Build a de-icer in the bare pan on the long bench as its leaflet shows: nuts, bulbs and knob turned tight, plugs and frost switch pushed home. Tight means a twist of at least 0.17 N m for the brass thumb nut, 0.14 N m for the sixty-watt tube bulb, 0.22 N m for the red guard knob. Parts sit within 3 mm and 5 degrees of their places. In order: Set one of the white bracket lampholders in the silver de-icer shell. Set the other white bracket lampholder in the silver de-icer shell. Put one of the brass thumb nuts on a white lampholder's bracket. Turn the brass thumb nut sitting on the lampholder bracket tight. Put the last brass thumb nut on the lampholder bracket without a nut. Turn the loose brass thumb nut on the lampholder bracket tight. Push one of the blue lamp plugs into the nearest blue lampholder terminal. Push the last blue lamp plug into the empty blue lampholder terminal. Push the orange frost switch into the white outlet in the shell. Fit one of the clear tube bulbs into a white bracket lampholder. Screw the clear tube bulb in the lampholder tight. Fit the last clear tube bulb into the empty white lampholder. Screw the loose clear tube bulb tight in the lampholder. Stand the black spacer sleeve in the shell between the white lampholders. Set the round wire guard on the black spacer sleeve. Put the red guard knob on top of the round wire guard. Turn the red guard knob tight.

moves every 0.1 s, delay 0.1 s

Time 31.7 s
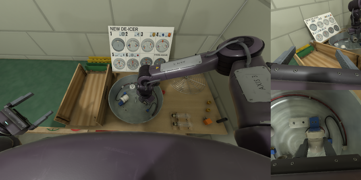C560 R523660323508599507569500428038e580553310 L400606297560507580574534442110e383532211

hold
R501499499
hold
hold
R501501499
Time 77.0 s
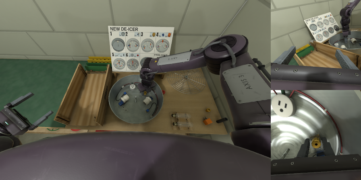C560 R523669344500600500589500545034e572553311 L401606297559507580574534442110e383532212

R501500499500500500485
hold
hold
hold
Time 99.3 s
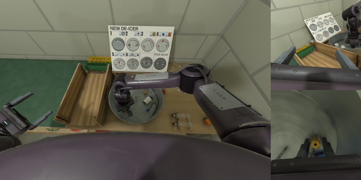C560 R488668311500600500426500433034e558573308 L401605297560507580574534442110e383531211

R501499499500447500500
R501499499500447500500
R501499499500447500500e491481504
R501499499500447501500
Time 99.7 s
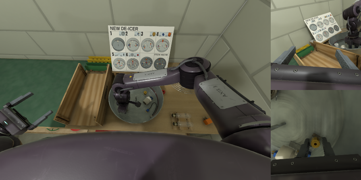C560 R488668311500600500499500400034e555566310 L401605297560507580574534442110e383531211

R501499499500447501500
R501499499501447500500
R501499499501447500500e487481501
R500499499500447500500
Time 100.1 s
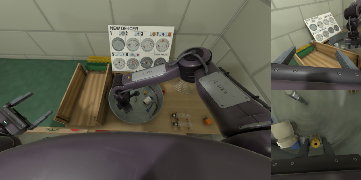C560 R488667311500600500572500431034e551558311 L401605297560507580574534442110e383531211

R501499499500447500500
R501500499500447500500
R501500499500447500500e495494499 Le499502500
R501499499500447501500e501501500
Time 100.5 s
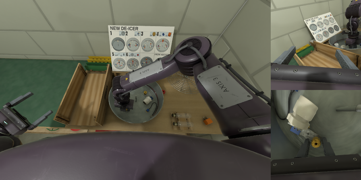C560 R489667311500600500600500507034e548552311 L401605297560507580574534442110e383531211

R501499499500447501500e500501500
R501499499500447500500e497499499
R501500499500447500500e497502500
R501500499500447500500e500503500 Le501502498
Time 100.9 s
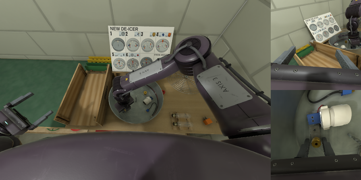C560 R488668311500600500563500578034e548553311 L401606297559507580574534442110e383532211

R501499499501447500500e499499499
R501499499501447500500e497498500 Le499502500
R501500499500447500500e499501499
R501499499500447500500e500503500
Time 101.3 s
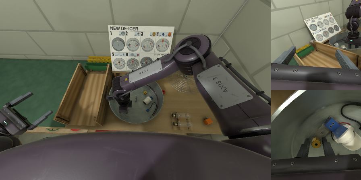C560 R488667311500600500486500599034e548552311 L401605297560507580574534442110e383531210

R501499499500447500500e498502500
R501499499500448500500e496500500
R501499499500463500500
R501500499500485500500
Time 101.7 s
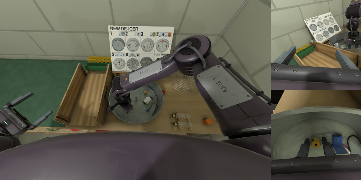C560 R489668311500600500421500561034e547552311 L401605297560507580574534442110e383531210

R501499499500497500500
R501499499500500500485
hold
hold
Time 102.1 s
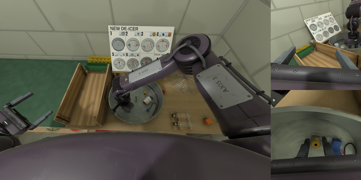C560 R488668311500600500417500555034e547551311 L401605297560507580574534442110e383531211

hold
hold
hold
hold
R501500499500516500493
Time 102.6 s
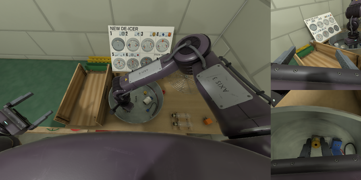C560 R488668311500600500417500555024e547552311 L401605297560507580574534442110e383531211

R501500499500539500504
R501500499500551501500
R501500499500553501500
R501500499500553500500
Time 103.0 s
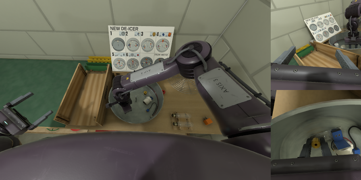C560 R488668311500600500472500596024e552559311 L401605297560507580574534442110e383531210

R501500498500553500500
R501500498500553500500
R501500498500553500500
R501500498500553500500
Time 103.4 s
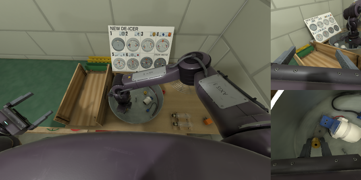C560 R488668311500600500551500586024e555567310 L401605297560507580574534442110e383531210

R501500497500553500500
R501500497500553500500e502511497
R501500497500553500500e500504499
R501500497500553501500e498500500
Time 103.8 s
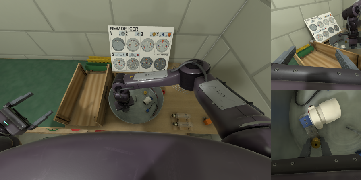C560 R489667311500600500598500521024e557572308 L401605297559507580574534442110e383531210

R500500497500553501500e498500500
R500500497500553500500e497502499
R500500497499553500500e497500500
R500500497499553501500e498500500
